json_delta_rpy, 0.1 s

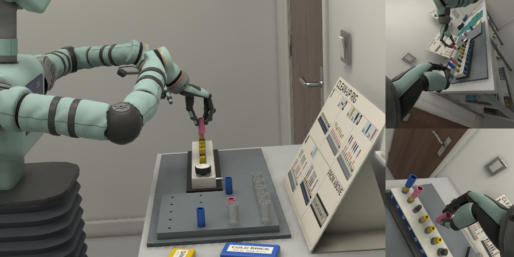R 543 21 149, 6 2 -100, 95 30 7, 10, tips 12 26 105, 20 48 106, 6 49 106. L 429 288 144, 16 -20 -97, -62 74 -26, 0, tips 28 -65 80, 24 -92 102, 5 -34 53. Base. Camera 549 -1659 576, -2 97 -26, 100 0 -7

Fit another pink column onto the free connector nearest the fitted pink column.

{"right": {"position": {"x": -1.0, "y": 6.2, "z": -1.6}, "grip": 0.00}}
